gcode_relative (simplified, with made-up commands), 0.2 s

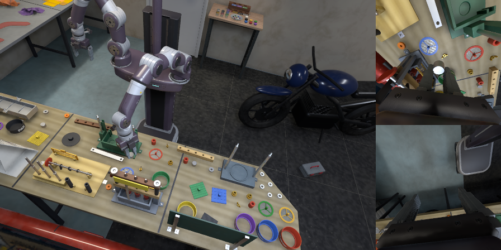R 55 -462 245, -1 -2 -100, 0 100 -2, 94. L 580 89 157, 11 18 -98, -84 55 1, 27. Base. Camera 1108 394 1132, -64 -7 -77, -26 96 13

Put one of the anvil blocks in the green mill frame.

T2 G91 G1 X-13.3 Y-28.7 Z-4.9 A0.1 B-0.5 C8.4 S0.0
